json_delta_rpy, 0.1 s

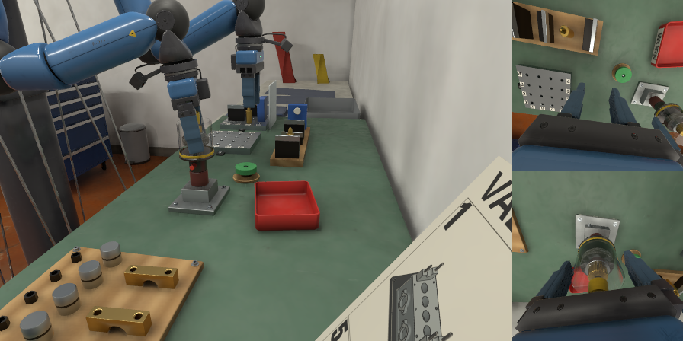R 423 -108 143, 14 5 -99, -30 95 0, 94. L 491 112 181, 0 0 -100, -2 -100 0, 46. Camera 672 -726 340, -19 91 -38, 98 19 -2

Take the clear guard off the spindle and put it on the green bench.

{"right": {"position": {"x": 0.1, "y": 0.0, "z": -0.8}}}
